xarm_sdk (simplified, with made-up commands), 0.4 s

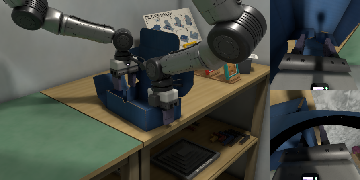R 279 -269 24, -7 -10 -99, -59 -80 12, 28. L 412 -89 81, 0 0 -100, -80 59 0, 55. Base. Camera -616 -434 488, 89 26 -37, 28 -96 -2
right.set_servo_cartesian([278.5, -269.1, 24.2, 173.2, -0.3, -36.2])
right.set_gripper_position(250)
left.set_servo_cartesian([412.1, -89.3, 80.7, -179.9, -0.2, -126.4])
left.set_gripper_position(498)
base.move(0.0, 0.0, 0.0)

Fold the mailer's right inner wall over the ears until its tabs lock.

right.set_servo_cartesian([275.9, -270.9, 21.6, 172.3, 0.1, -36.2])
left.set_servo_cartesian([411.2, -87.9, 74.9, -179.8, -0.3, -126.3])
left.set_gripper_position(500)
base.move(0.2, -0.1, 0.0)
